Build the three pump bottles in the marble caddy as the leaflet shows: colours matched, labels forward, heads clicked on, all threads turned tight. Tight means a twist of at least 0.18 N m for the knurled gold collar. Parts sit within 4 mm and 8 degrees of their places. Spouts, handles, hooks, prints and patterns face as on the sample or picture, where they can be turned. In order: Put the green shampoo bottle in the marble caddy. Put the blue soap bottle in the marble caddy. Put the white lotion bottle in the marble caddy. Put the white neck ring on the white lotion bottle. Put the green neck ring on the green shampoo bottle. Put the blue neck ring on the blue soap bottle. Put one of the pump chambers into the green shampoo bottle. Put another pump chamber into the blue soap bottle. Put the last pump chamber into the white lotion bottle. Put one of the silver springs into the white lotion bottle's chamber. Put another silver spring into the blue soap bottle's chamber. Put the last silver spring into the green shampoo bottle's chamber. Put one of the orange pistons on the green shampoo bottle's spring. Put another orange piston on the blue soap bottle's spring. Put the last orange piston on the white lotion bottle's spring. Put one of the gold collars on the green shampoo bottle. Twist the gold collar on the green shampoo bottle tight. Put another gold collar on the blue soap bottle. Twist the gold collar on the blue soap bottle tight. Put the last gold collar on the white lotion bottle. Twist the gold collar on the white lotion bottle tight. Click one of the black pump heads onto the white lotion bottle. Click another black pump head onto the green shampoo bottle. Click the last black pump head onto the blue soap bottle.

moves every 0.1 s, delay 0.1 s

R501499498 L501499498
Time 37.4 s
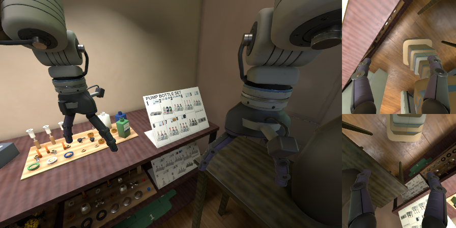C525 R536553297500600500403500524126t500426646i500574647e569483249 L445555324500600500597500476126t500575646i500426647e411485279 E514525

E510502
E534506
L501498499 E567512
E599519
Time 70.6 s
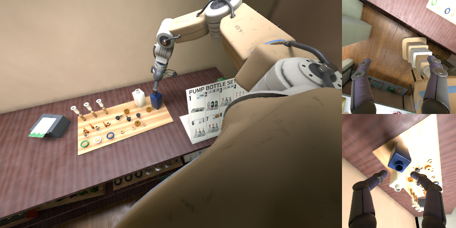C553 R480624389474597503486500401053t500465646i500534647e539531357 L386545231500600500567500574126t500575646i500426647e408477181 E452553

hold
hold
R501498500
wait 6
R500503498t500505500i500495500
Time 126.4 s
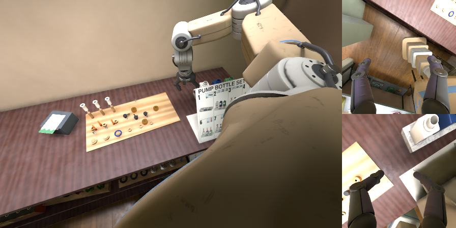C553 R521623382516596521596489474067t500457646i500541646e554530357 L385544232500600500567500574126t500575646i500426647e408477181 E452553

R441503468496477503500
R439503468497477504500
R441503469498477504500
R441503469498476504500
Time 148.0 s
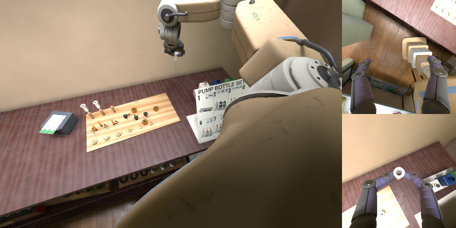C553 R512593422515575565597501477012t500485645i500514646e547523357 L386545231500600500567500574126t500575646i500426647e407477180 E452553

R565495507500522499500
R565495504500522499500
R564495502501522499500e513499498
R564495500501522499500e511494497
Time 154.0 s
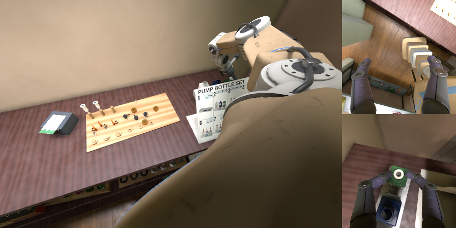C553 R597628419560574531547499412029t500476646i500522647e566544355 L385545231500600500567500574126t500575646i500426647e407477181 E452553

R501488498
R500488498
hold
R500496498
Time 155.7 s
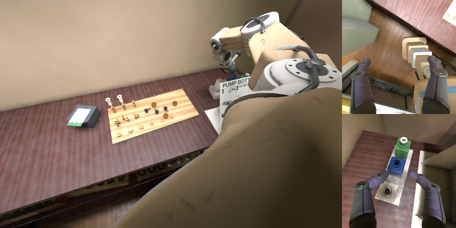C553 R598623419560573531547499412045t500469646i500530647e570541355 L386545232500600500567500574126t500575646i500426647e409477181 E452553

hold
hold
hold
hold
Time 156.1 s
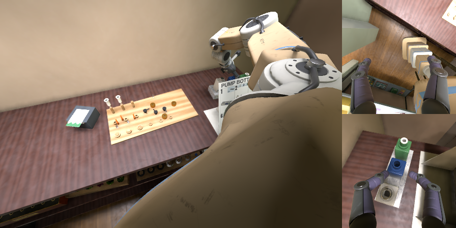C553 R597624418560573531547499412045t500469646i500530647e568541354 L385545231500600500567500574126t500575646i500426647e407477180 E452553

hold
hold
hold
R497490497
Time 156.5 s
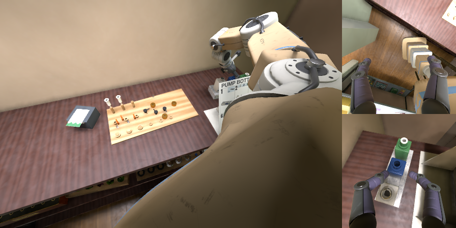C553 R597624418560573531547499412045t500469646i500530647e568541354 L385545231500600500567500574126t500575646i500426647e407477181 E452553

R491481496
R478477493500498500500
R463478489500495500500
R450483485500490500500
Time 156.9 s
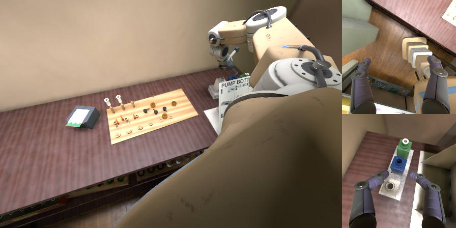C553 R590617417559574533549499413045t500469646i500530647e570538354 L385545231500600500567500574126t500575646i500426647e407477181 E452553

R440489483500485500500
R436494482500480500500
R436497481500476500500e485493503
R436499481499474500500
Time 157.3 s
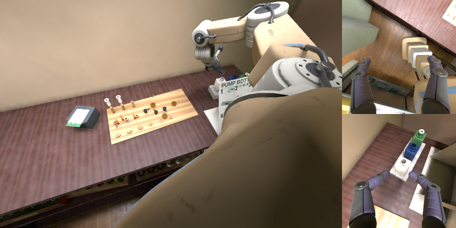C553 R564613411549573547569500428045t500469646i500530647e568535355 L385545231500600500567500574126t500575646i500426647e407477181 E452553

R436500481499474500500e477491504
R436500482499474500500e475493505
R436499482500474500500e475495503
R438499482500474500500
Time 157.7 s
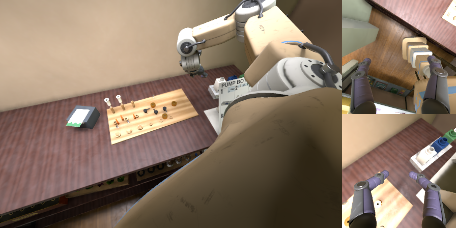C553 R535613404528573562592499460045t500469646i500530647e560532357 L385545232500600500567500574126t500575646i500426647e407477181 E452553

R438499482499474501500
R438499482499474501500
R436499483500473501500
R437499483500473500500
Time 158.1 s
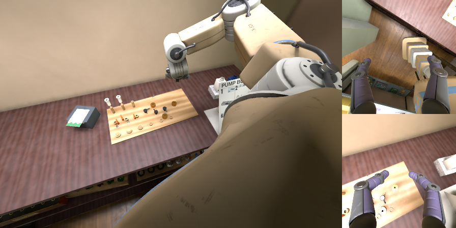C553 R507613398502574568600499498045t500469646i500530647e550531358 L386545232500600500567500574126t500575646i500426647e407477181 E452553

R438499483499474500500
R437499483499474501500
R437498484500474501500
R438498485500474501500
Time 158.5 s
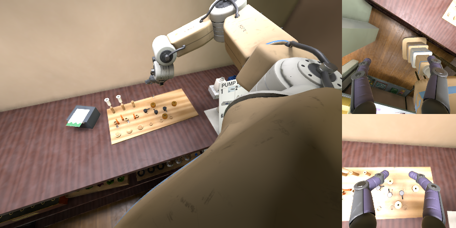C553 R479614391477574563593499536045t500469646i500530647e542531358 L386545232500600500567500574126t500575646i500426647e408477181 E452553

R437498485499473501500
R437498485499472501500
R437499485500473501500
R438500486500474501500
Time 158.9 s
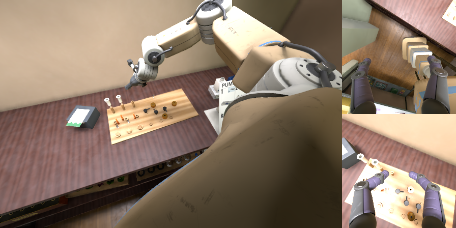C553 R451614384454575548572499569045t500469646i500530647e533532357 L386545231500600500567500574126t500575646i500426647e408477181 E452553

R438502486499475501500
R439506486500479501500
R445512487500485501500
R459518490500491501500e459520475
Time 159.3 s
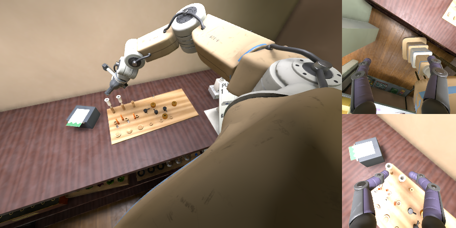C553 R424617378441575530545499589045t500469646i500530647e517536351 L386545231500600500567500574126t500575646i500426647e408477181 E452553

R474522493500496501500e468522477
R488518497e482520484
R498512500500500501500e491515491
R502506500
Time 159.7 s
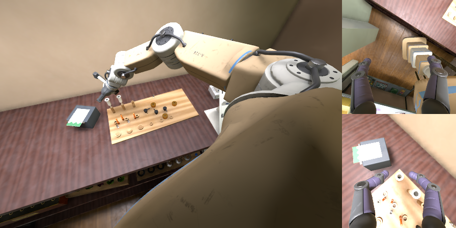C553 R413625375439575526540500592045t500469646i500530647e504544343 L386545231500600500567500574126t500575646i500426647e408477181 E452553

hold
R502499500
hold
hold
hold
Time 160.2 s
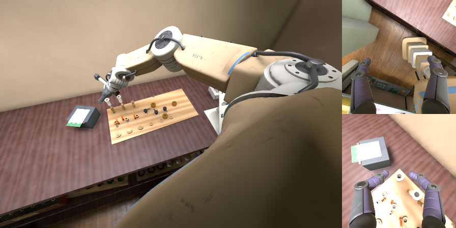C553 R413627376439574527540500592045t500469646i500530647e503546342 L386545231500600500567500574126t500575646i500426647e408477180 E452553

hold
hold
hold
hold
R503499500
R503499501
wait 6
R501503498t500510500i500495500
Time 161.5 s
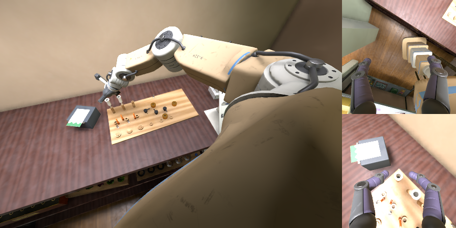C553 R413627376439574527540500592045t500469646i500530647e503546342 L386545231500600500567500574126t500575646i500426647e408477181 E452553

R501508498
R501511498t500504500i500495500
R501513498t500503500i500495500
R502511498t500500501i500499500
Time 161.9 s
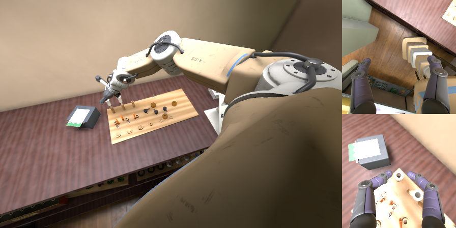C553 R413631376439575526540500592032t500477646i500526647e502549341 L386545231500600500567500574126t500575646i500426647e408477181 E452553

R502507498t500504499i500495498
R502502499t500501500i500497500
Rt500504499i500494499
Rt500507498i500490497
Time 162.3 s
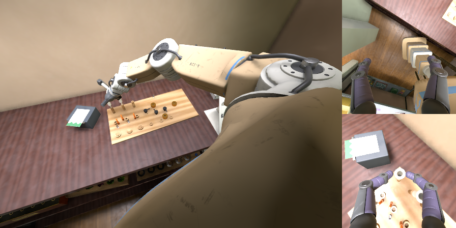C553 R413635375439574526540500592026t500479645i500522646e502552339 L386545231500600500567500574126t500575646i500426647e408477181 E452553

Rt500502500i500498500
Rt500503501i500498501
Rt500498501i500502501
Rt500504499i500494499
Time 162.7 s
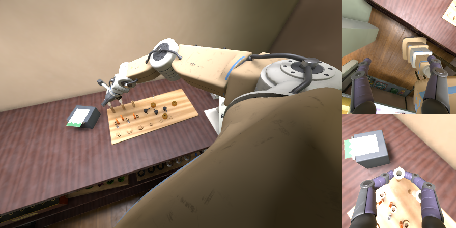C553 R413635376439574527540500592018t500482645i500517645e502552339 L386545231500600500567500574126t500575646i500426647e408477181 E452553

Rt500508497i500488496
Rt500504501i500497501
Rt500501500i500499500
Rt500504498i500493497
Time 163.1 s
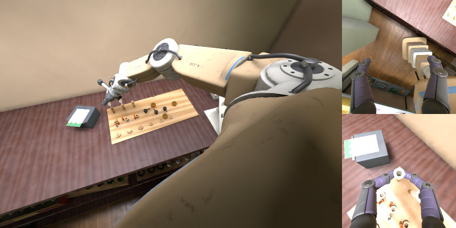C553 R413635376439574527540500592013t500485645i500515646e502552339 L386545231500600500567500574126t500575646i500426647e408477180 E452553

Rt500508496i500485494
Ri500486494
Rt500509497i500486495
hold
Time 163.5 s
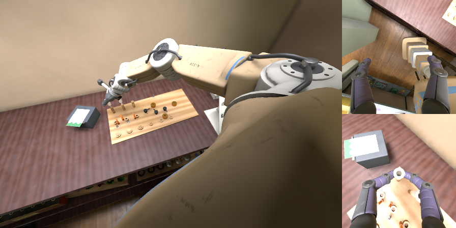C553 R413635376439574527540500592012t500485645i500514645e502552339 L386545231500600500567500574126t500575646i500426647e408477180 E452553

hold
R501489499
R501479499
R502470499
R503464499
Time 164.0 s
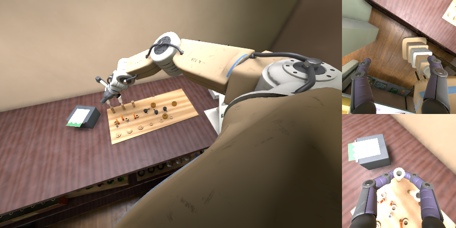C553 R413629375439574527540500592012t500485645i500514646e502549341 L386545231500600500567500574126t500575646i500426647e408477180 E452553

R502462499
R503460501
R512458508500501500500
R523457516500503500500
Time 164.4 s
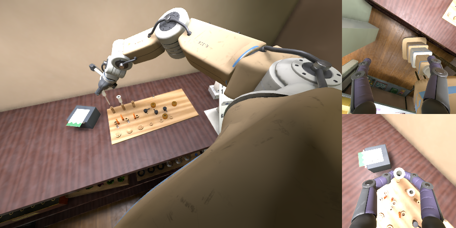C553 R414613376439574527540500592012t500485645i500514646e506537345 L386545231500600500567500574126t500575646i500426647e408477181 E452553

R536462527500507500500
R547471534499512500500
R553480537499518500500
R557485537500522500500
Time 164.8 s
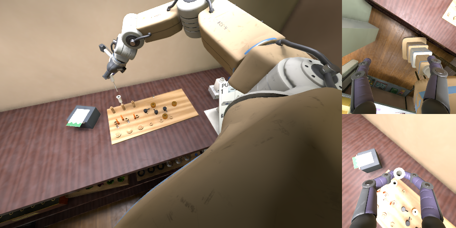C553 R431598389442574535552501585012t500485645i500514646e520526352 L386545231500600500567500574126t500575646i500426647e408477180 E452553

R558490535500524499500
R558493533500524499500
R560496532500525499500
R562496531500526499500
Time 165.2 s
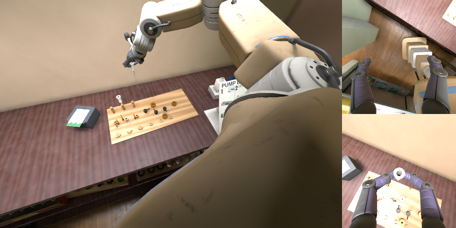C553 R456595404458574552578500562012t500485645i500514646e534522356 L386545231500600500567500574126t500575646i500426647e407477180 E452553

R562496528500525500500
R563496525500525500500e518497501
R563496523500525499500
R564495521501525499500
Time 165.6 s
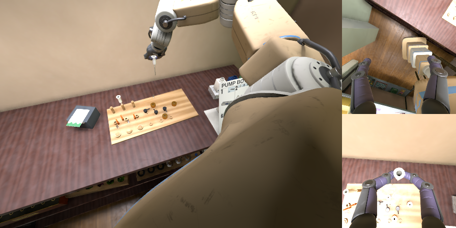C553 R483594417480574564596501529012t500485645i500514646e545521357 L386545231500600500567500574126t500575646i500426647e407477180 E452553

R564496518501525499500
R565496517500525499500
R566496515500525499500
R566496512500525499500
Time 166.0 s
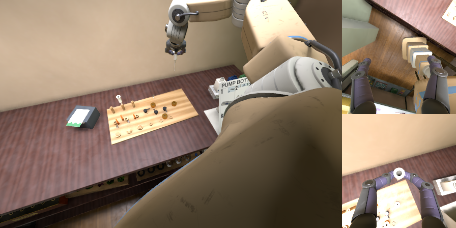C553 R512592425504574567600501493012t500485645i500514646e554522356 L386545231500600500567500574126t500575646i500426647e407477181 E452553

R567495509500525499500
R567495507500525499500
R568495505500526499500
R567495503501525499500
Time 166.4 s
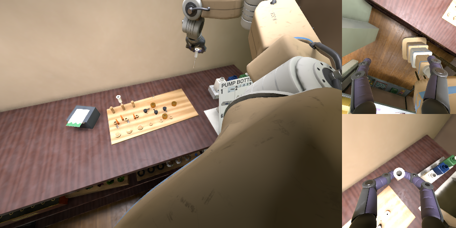C553 R541591429528575560591500458012t500485645i500514646e561523356 L386545231500600500567500574126t500575646i500426647e407477181 E452553

R568495500501525499500
R567495498500524500500
R567496496500524500500
R566498494500523499500
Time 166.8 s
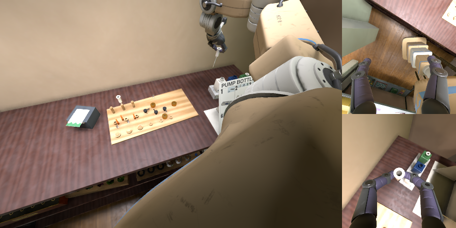C553 R571590429547575546569500428012t500485645i500514646e566525355 L385545231500600500567500574126t500575646i500426647e407477180 E452553

R566503492500519499500
R561508491501513499500
R547514491501507499500
R533518492501504499500
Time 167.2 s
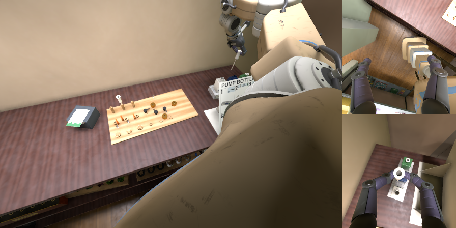C553 R598593426558575533549500413012t500485645i500514646e570528353 L385545231500600500567500574126t500575646i500426647e407477180 E452553

R518516495
R506512497
R500506498
R499501498500500500500
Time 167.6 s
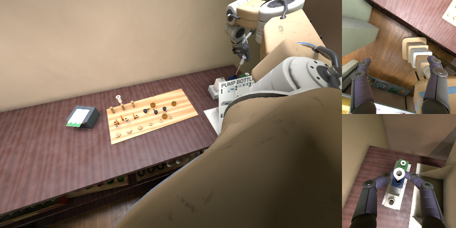C553 R605600424559574531547500412012t500485645i500514646e573531353 L385545231500600500567500574126t500575646i500426647e407477181 E452553

hold
hold
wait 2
R499497498
R498497497
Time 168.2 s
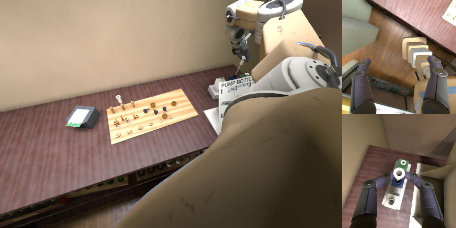C553 R605601425559574531547500412012t500485645i500514646e573532353 L385545231500600500567500574126t500575646i500426647e407477181 E452553

hold
hold
hold
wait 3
R500506498500500499500
